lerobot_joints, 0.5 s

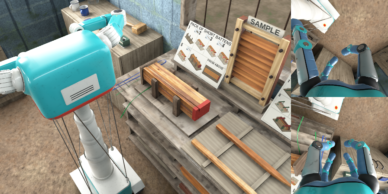R joints 61 56 -61 141 81 -96 119, 280 -194 1076, 0 0 -100, 91 -41 1, 36, tips 0 -25 123, 25 0 123, 0 24 123, -24 0 123. L joints 62 43 -73 124 69 -89 1, 323 134 999, 1 -1 -100, 0 100 -1, 18, tips 0 16 111, 95 0 110, 0 -15 111, -95 0 110. Torso joints 592. Base. Camera -1096 260 2093, 59 -39 -71, -60 -80 -6
{"right_j1.pos": 60.9, "right_j2.pos": 56.0, "right_j3.pos": -60.6, "right_j4.pos": 140.6, "right_j5.pos": 81.2, "right_j6.pos": -96.5, "right_j7.pos": 118.5, "right_grip.pos": 28, "right_thumb_x.pos": 0.0, "right_thumb_y.pos": -24.9, "right_thumb_z.pos": 123.1, "right_index_x.pos": 24.6, "right_index_y.pos": 0.0, "right_index_z.pos": 123.1, "right_middle_x.pos": 0.0, "right_middle_y.pos": 24.3, "right_middle_z.pos": 122.9, "right_ring_x.pos": -24.3, "right_ring_y.pos": 0.0, "right_ring_z.pos": 123.0, "left_j1.pos": 61.7, "left_j2.pos": 43.2, "left_j3.pos": -73.5, "left_j4.pos": 123.7, "left_j5.pos": 69.2, "left_j6.pos": -88.6, "left_j7.pos": 1.4, "left_grip.pos": 14, "left_thumb_x.pos": 0.0, "left_thumb_y.pos": 15.6, "left_thumb_z.pos": 111.3, "left_index_x.pos": 94.8, "left_index_y.pos": 0.0, "left_index_z.pos": 109.8, "left_middle_x.pos": 0.0, "left_middle_y.pos": -15.5, "left_middle_z.pos": 111.2, "left_ring_x.pos": -94.7, "left_ring_y.pos": 0.0, "left_ring_z.pos": 109.9, "t1.pos": 592.2, "forward.pos": 0.0, "left.pos": 0.0, "turn_left.pos": 0.0}

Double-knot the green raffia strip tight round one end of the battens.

{"right_j1.pos": 60.9, "right_j2.pos": 55.9, "right_j3.pos": -60.6, "right_j4.pos": 140.3, "right_j5.pos": 81.2, "right_j6.pos": -96.5, "right_j7.pos": 118.3, "right_grip.pos": 29, "right_thumb_x.pos": 0.0, "right_thumb_y.pos": -25.1, "right_thumb_z.pos": 123.6, "right_index_x.pos": 24.3, "right_index_y.pos": 0.0, "right_index_z.pos": 122.9, "right_middle_x.pos": 0.0, "right_middle_y.pos": 24.5, "right_middle_z.pos": 122.8, "right_ring_x.pos": -24.6, "right_ring_y.pos": 0.0, "right_ring_z.pos": 123.1, "left_j1.pos": 61.6, "left_j2.pos": 43.0, "left_j3.pos": -73.5, "left_j4.pos": 123.3, "left_j5.pos": 69.2, "left_j6.pos": -88.4, "left_j7.pos": 1.1, "left_grip.pos": 14, "left_thumb_x.pos": 0.0, "left_thumb_y.pos": 15.4, "left_thumb_z.pos": 111.6, "left_index_x.pos": 97.0, "left_index_y.pos": 0.0, "left_index_z.pos": 107.7, "left_middle_x.pos": 0.0, "left_middle_y.pos": -15.4, "left_middle_z.pos": 111.2, "left_ring_x.pos": -96.6, "left_ring_y.pos": 0.0, "left_ring_z.pos": 108.2, "t1.pos": 592.2, "forward.pos": -1.4, "left.pos": 5.4, "turn_left.pos": -6.6}
